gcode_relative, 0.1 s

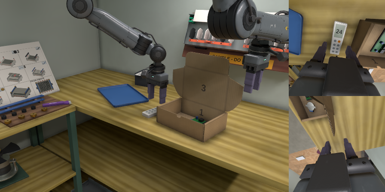R 382 -142 197, -4 2 -100, 97 24 -3, 45. L 203 212 72, 0 0 -100, 18 -98 0, 64. Base. Camera -419 -751 512, 47 81 -35, 87 -50 0

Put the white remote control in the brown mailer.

T2 G91 G1 X-0.9 Y-0.1 Z-6.2
